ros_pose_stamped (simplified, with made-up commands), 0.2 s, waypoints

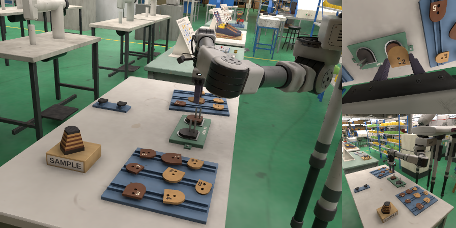R 600 -44 108, 1 -1 -100, 12 -99 1, 52. Base. Camera 345 1025 494, 29 -87 -39, -93 -35 8
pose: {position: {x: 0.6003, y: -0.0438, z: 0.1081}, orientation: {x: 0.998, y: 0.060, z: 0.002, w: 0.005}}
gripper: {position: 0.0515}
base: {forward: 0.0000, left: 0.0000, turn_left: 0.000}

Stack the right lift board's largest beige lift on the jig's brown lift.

pose: {position: {x: 0.5907, y: -0.0268, z: 0.0991}, orientation: {x: 0.998, y: 0.058, z: -0.001, w: 0.004}}
gripper: {position: 0.0429}
base: {forward: -0.0002, left: 0.0001, turn_left: 0.000}
